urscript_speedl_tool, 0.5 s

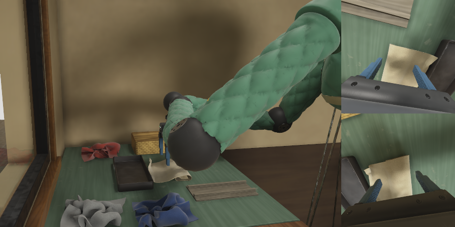R 14 402 1312, 0 100 0, 97 0 23, 92. L 39 402 1181, 0 100 0, -97 0 -23, 84. Base. Camera 467, 0 18 98, 100 -1 0

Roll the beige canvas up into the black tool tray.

speedl(in_tool([0.001, 0.000, 0.026, 0.00, -0.02, 0.00]), a=5) # right
rq_move(49) # right
speedl(in_tool([-0.004, -0.002, 0.026, 0.00, 0.00, 0.00]), a=5) # left
rq_move(63) # left
set_base([0.000, 0.000, 0.000])
